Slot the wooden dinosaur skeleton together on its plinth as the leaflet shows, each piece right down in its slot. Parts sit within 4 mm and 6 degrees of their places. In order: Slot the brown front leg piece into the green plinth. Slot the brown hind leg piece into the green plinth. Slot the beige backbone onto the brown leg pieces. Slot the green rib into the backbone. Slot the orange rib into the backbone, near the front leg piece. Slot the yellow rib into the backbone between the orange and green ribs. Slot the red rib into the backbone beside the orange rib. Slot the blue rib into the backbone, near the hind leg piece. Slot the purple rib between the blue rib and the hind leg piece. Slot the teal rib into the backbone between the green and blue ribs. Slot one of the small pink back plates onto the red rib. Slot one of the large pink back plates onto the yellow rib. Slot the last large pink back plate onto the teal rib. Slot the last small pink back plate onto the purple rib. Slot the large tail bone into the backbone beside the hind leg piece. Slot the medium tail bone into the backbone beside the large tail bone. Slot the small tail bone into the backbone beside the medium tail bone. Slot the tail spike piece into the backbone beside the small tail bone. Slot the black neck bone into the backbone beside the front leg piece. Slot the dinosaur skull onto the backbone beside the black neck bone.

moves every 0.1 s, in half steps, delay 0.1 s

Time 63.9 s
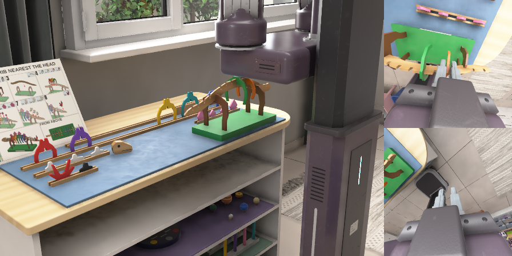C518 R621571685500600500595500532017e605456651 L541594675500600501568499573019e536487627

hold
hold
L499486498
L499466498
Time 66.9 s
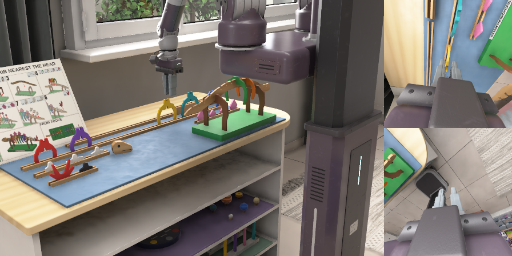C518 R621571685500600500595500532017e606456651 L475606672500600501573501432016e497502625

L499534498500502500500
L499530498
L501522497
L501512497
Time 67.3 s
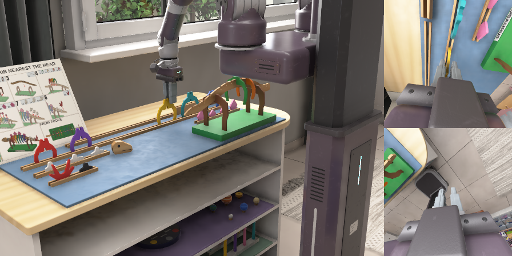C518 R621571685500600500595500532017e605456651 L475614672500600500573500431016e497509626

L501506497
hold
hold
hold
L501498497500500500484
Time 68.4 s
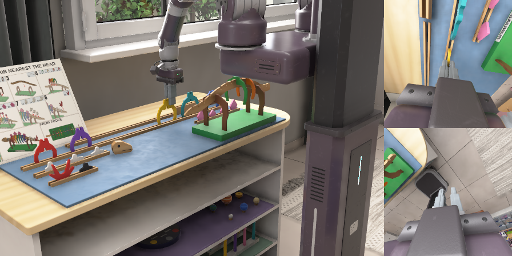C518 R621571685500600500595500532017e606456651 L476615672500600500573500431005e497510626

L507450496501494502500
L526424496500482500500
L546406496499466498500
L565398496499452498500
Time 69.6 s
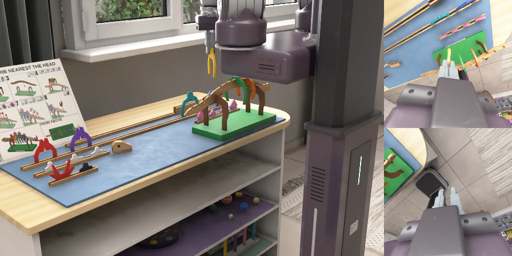C518 R621571685500600500595500532017e605456651 L515567671499600500596501528005e523469615

L580512494501440497500
L561548496501454497500
L542576496500468500500
L523580496502482499500
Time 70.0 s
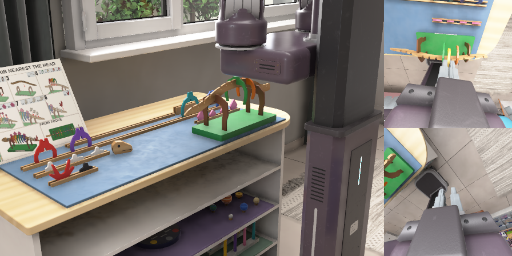C518 R622571685500600500595500532017e605456651 L533570670500600499574501567005e532469616

L508568498
L501546497
L501528497
L501514497
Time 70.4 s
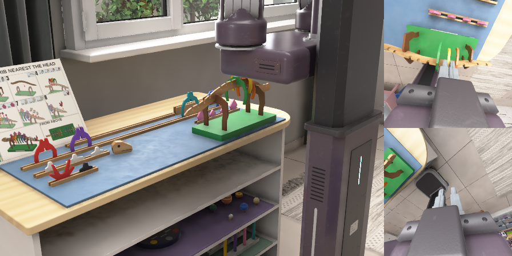C518 R621571685500600500595500532017e605456651 L536585670500600500569500573005e533478621

hold
hold
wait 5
L499500498
L497502499503498501500
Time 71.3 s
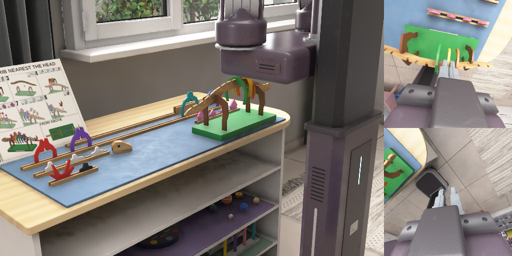C518 R622571685500600500595500532017e605456651 L536587670500600500569500573005e533479622

L497506499
L499508498500500500500
L501508497
L501508497
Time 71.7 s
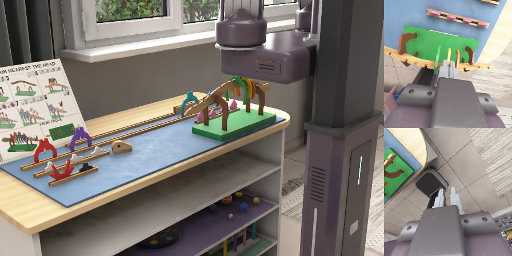C518 R621571685500600500595500532017e605456651 L536588670500600501568500573005e533480622

L499508498
L499508498
L499508498
L501508497
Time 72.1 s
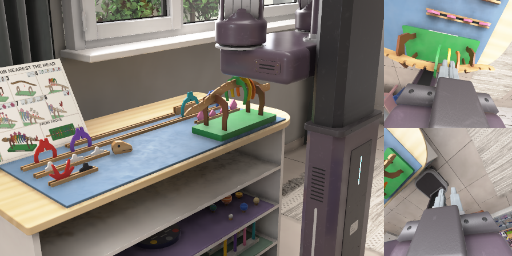C518 R621571685500600500595500532017e605456651 L536590670500600501568500573005e533481623

L500510496
hold
L499502498
hold
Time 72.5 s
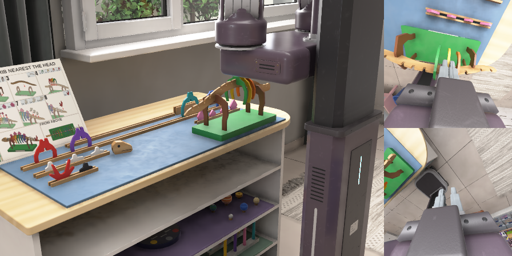C518 R622571685500600500595500532017e605456651 L536592670500600501568500573005e533483624

hold
L499500498500500500514
L499500498500500500511
hold
L501498497
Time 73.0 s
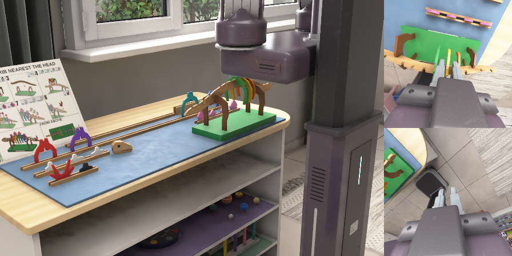C518 R622571685500600500595500532017e605456651 L536592670500600500568500573016e533483624

hold
hold
L499494498
L499476498
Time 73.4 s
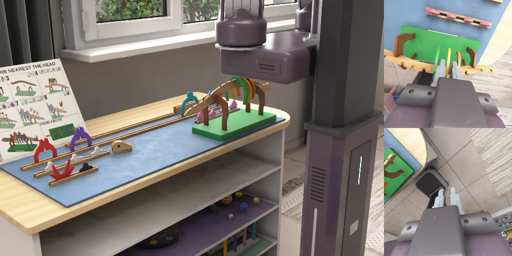C518 R622571685500600500595500532017e605456651 L536592670500600501568500573016e533483624

L498456497
L494450494500502500500
L484454489500506500500
L457466472500514500500
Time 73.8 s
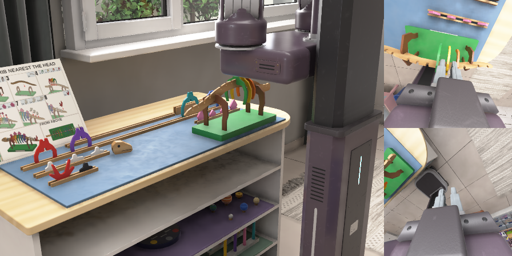C518 R622571685500600500595500532017e605456651 L535585669500600501569499573016e533477621

L430478453498520501500
L408488441498528501500
L396496432497532502500
L392502429498534504500
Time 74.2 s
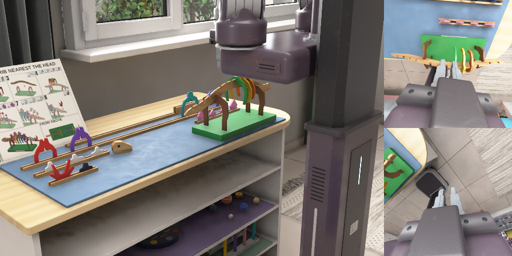C518 R622571685500600500595500532017e605456651 L521579661500600501579500561016e525470615

L392506429498534504500
L392510429498534504500
L391512430498534504500
L391514430498534504500
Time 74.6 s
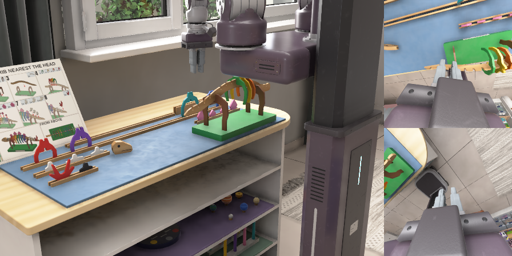C518 R621571685500600500595500532017e606456651 L498581646498600500592502539016e512467608

L392516429498534504500
L392516429499534505500
L392518429500532504500
L392520429500532504500
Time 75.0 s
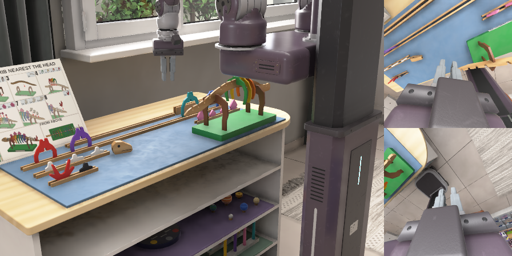C518 R621571685500600500595500532017e606456651 L474584631496600500599503514016e497468601

L391520430499534505500
L392520432499534505500
L392522432499532505500
L393524431500532504500
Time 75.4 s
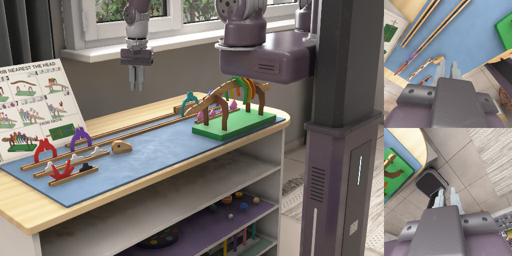C518 R621571685500600500595500532017e606456651 L450589616495600501599505489016e483473593

L393526431500534504500
L393528431500534504500
L393530431500532504500
L394532433501532506500
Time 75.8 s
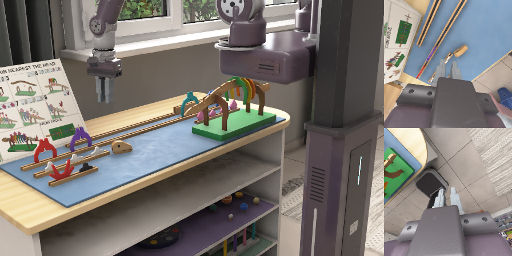C518 R621571685500600500595500532017e606456651 L427594601494600503593507464016e469482583

L395534434501532506500
L402536438501532506500
L412538443500528504500
L428536454500522504500
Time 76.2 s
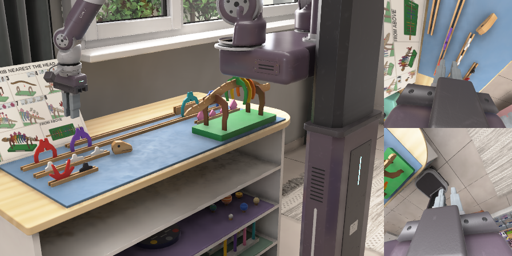C518 R621571685500600500595500532017e606456651 L404602587493600506581509443016e457497572

L447534466500516504500
L469528479500510504500
L487522489
L495512496499502503500
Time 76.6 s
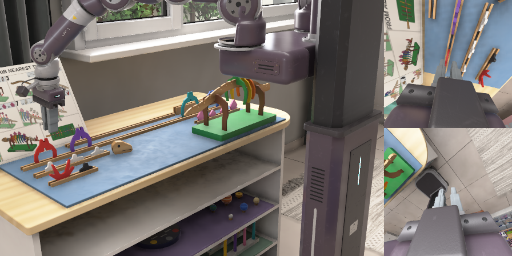C518 R621571685500600500595500532017e606456651 L392609580493599507573510433016e452513567

hold
hold
hold
hold
hold
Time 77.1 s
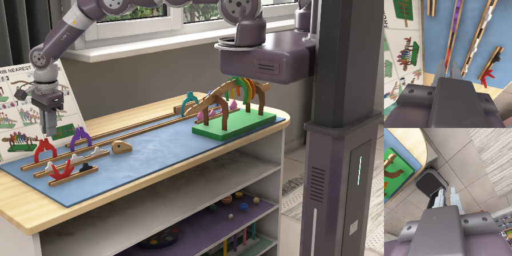C518 R621571685500600500595500532017e606456651 L391611579492599507573511432016e452515567

L501496502
hold
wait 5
L502498499500500500513
hold
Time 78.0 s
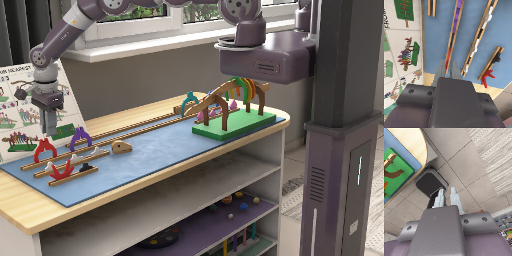C518 R621571685500600500595500532017e606456651 L391611579492599507573511432016e452515567

hold
hold
L506502499
L510510497501500502500
L510518497
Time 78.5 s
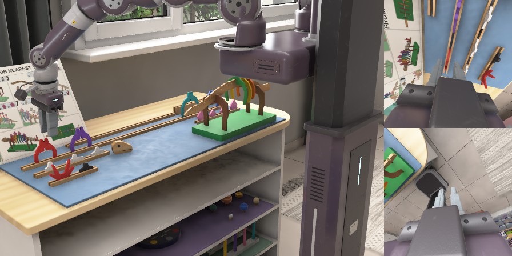C518 R621571685500600500595500532017e606456651 L391611579492599507573510432029e452515567

L504524500
L501526502
L499526503
L501522502
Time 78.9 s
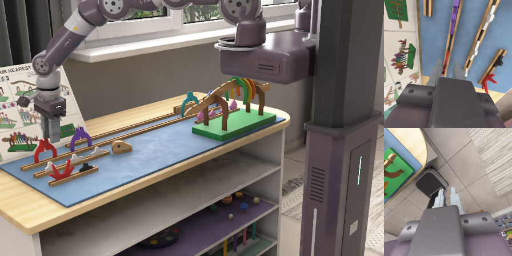C518 R621571685500600500595500532017e606456651 L392617579491599507573511432029e452519567

L500512500
L500506500
hold
hold
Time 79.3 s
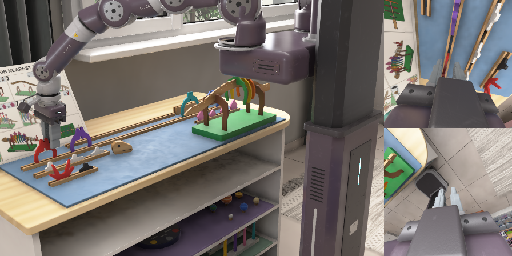C518 R621571685500600500595500532017e606456651 L392620580492599507573511432029e452523567

hold
L502498499500500500471
hold
hold
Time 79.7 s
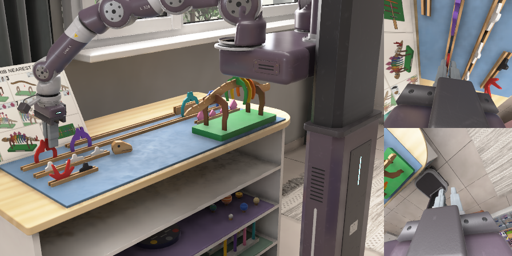C518 R621571685500600500595500532017e606456651 L392620580491599507573511432006e452523567

hold
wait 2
L503480501
L509460504502496499500
L528448516500492500500
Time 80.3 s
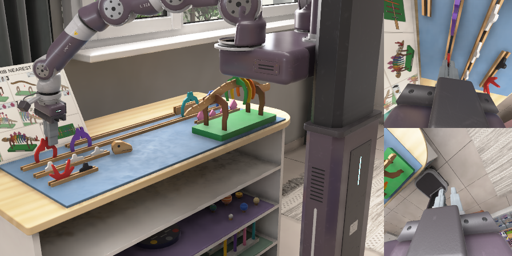C518 R621571685500600500595500532017e606456651 L392618580491599507573511432005e452521567

L551444530500486500500
L572440546499480498500
L590440556498476497500
L596444559498472497500
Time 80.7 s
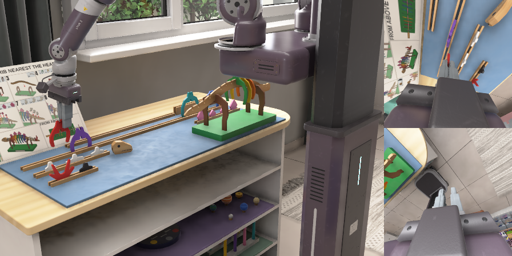C518 R621571685500600500595500532017e606456651 L404606588490599506581512442005e456502572

L597448561500472496500
L597450561499472494500
Re499500498 L600452561499472494500e550434545
L600454561500472496500
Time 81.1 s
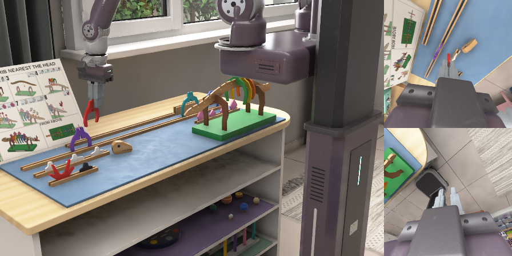C518 R621571685500600500595500532017e605456651 L425595601491600503591510461005e467484582

L598458562500472496500
L601460563500470496500
L601460563500470496500
L601462563500472496500
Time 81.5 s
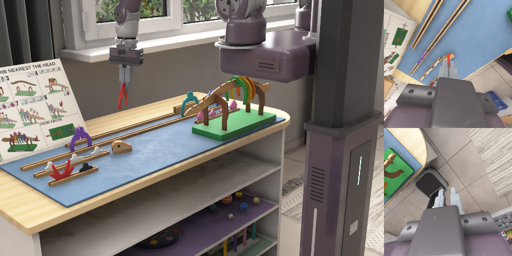C518 R621571685500600500595500532017e605456651 L447586616492600501598508482005e481472591

L601464563500472496500
L601464563502470496500
L601466563502470496500
L602470565501470495500
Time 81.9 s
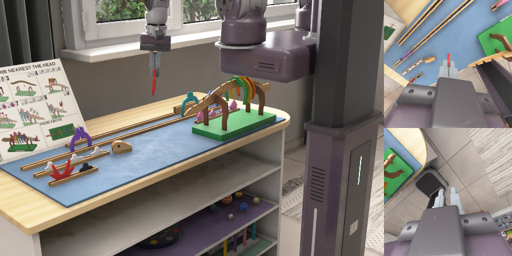C518 R621571685500600500595500532017e605456651 L469578630493600500600507504005e496465598

L604472564500470496500
L602472565500470496500
L603474567502470496500
L603476567502470496500
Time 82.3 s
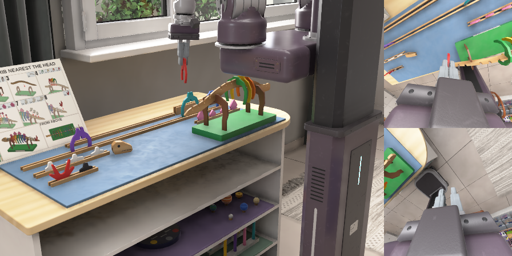C518 R621571685500600500595500532017e605456651 L492572644495600498596505527005e509462603

L603478567502470496500
L604484568502470496500
L606488567502470496500
L605494566502470496500
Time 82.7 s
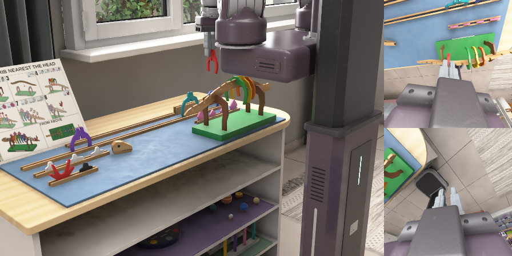C518 R622571685500600500595500532017e605456651 L515568659496600498588504548005e522463609

L604502568504470495500
L600516566504470495500
L594530560502472496500
L572550546503480498500
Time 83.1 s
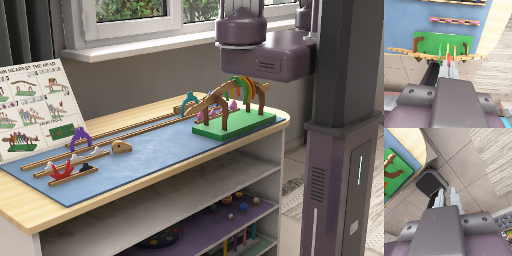C518 R622571685500600500595500532017e605456651 L537570674499600499574502567005e533471618

L548566530503486498500
L524568513
L507562503
L500544500
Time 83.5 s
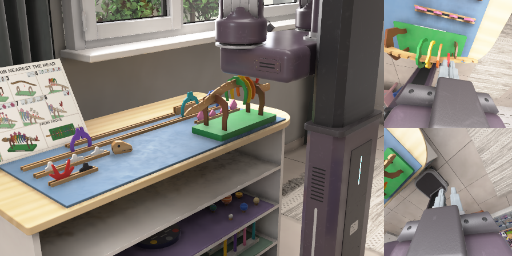C518 R622571685500600500595500532017e605456650 L546584680500600499568501573005e539483625

L499526498
L501512497
hold
L499498498
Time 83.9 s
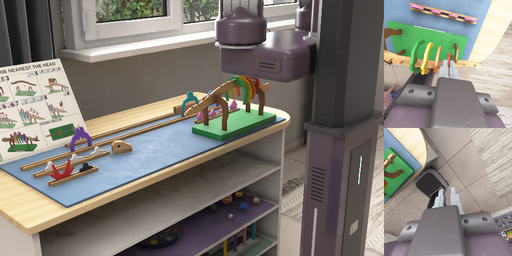C518 R621571685500600500595500532017e605456650 L546590680500600500568500573005e539488627

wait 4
L498498497
hold
hold
hold
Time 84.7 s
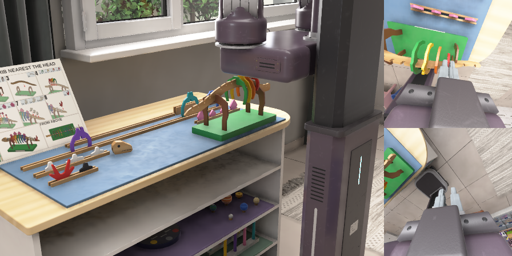C518 R622571685500600500595500532017e605456650 L546590680500600500568500573005e539488627

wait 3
L499500498
L499502498
L499504498503500501500
L499508498
L499508498
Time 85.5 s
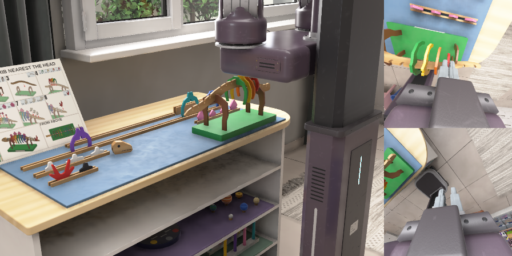C518 R621571685500600500595500532017e605456650 L546591680500600501568500573005e539488627

L499508498
L499510498
L499510498
L500510496
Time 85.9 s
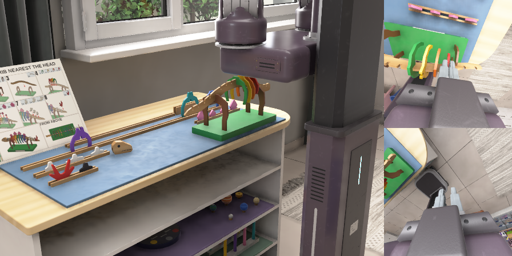C518 R622571685500600500595500532017e605456650 L546593680500600501568500573005e539490628

L500508496
L499508498
L499510498
L499506498
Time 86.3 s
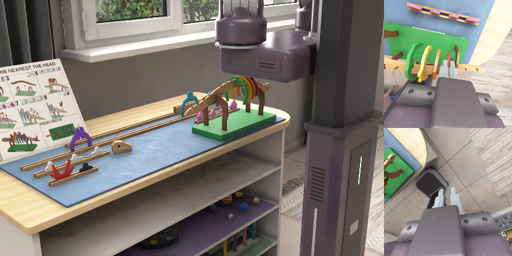C518 R622571685500600500595500532017e605456650 L546595680500600501568500573005e539491628

L501504497
hold
hold
L499498498
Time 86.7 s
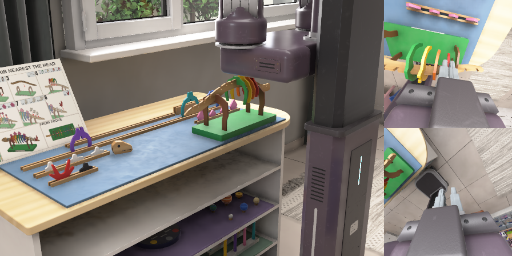C518 R622571685500600500595500532017e605456651 L546596680500600501568499573005e539492628

hold
hold
hold
L499500498500500500514
L499500498500500500511
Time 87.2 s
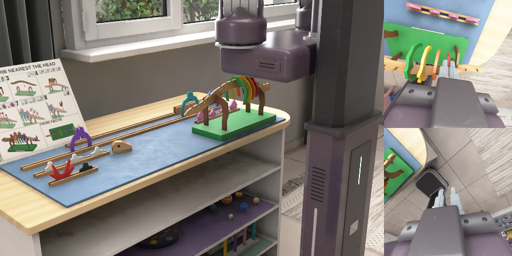C518 R622571685500600500595500532017e605456650 L546596680500600501568500573005e539492628

L501502497
L500502496
L498498497
L499480498
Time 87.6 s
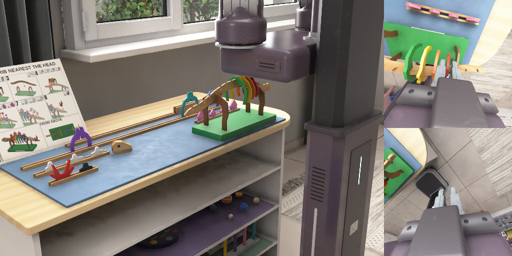C518 R622571685500600500595500532017e605456650 L546596680500600501568500573016e539492629

L499460498500498500500
L493448500500492500500
L481446500500484500500
L463458504500466500500
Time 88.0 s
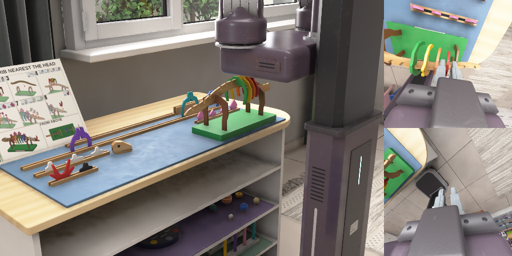C518 R622571685500600500595500532017e605456650 L545589680500600501566500575016e539487627

L446474507498446501500
L433490510498434501500
L425502510500428500500
L422512510500426500500
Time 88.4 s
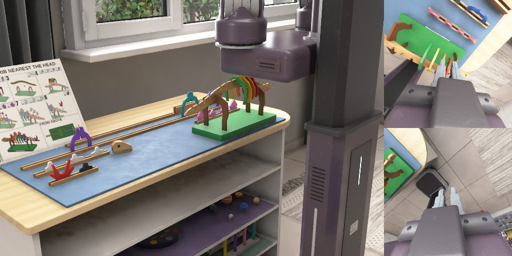C518 R622571685500600500595500532017e605456650 L534583682499600500535500594016e532484626

L422518510500424500500
L420526511501424502500
L420532511501426502500
L426538509501430502500
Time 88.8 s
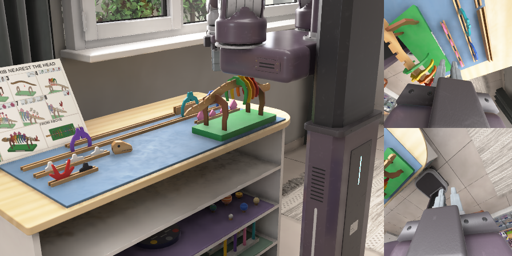C518 R621571685500600500595500532017e605456650 L516587684500600500477500597016e522490628

L433544510501436502500
L448548506501448502500
L462548502501462502500
L478538502503480501500
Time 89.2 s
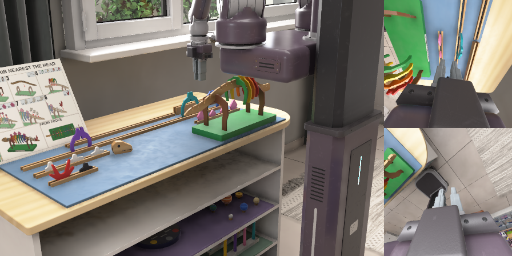C518 R621571685500600500595500532017e605456650 L502597687500600499434501575016e514501631

L493524500503492501500
L499512498
hold
hold
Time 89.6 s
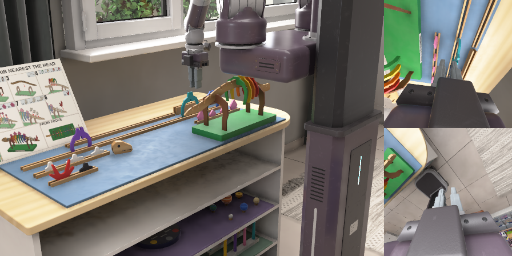C518 R621571685500600500595500532017e605456650 L499603687500600500427500568016e512507632

hold
B500493500
B500480500
B500466500
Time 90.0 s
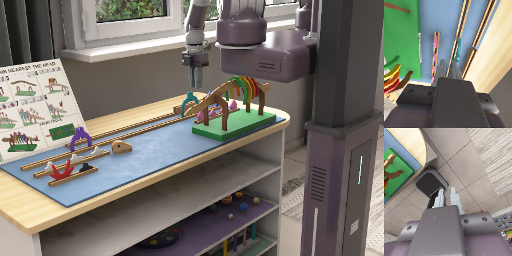C518 R622571686501600500595499532017e606456651 L499603688500600501427500568016e513507632

B500458500
B500458500
B500466500
B500480500
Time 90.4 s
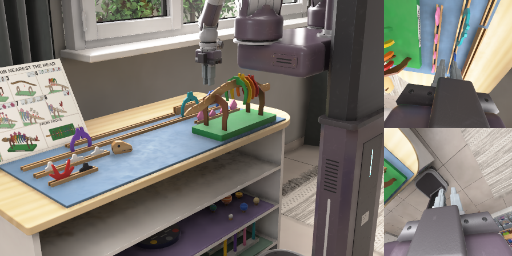C518 R636572701500600500595500532017e617456664 L513603703499600500427500568016e524507645

hold
hold
hold
hold
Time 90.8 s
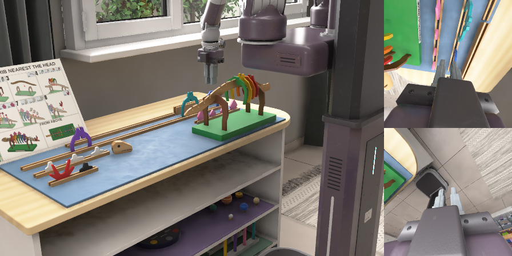C518 R636571701501600500595499532017e620456666 L513603703500600500427500568016e527506648

hold
hold
hold
hold
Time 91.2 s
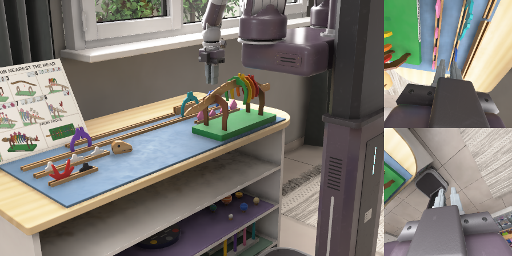C518 R637572702500600500595500532017e621456667 L514603704500600500427500568016e527507648

hold
hold
Re498508492 L499506510505500504500
L493516520510500508500
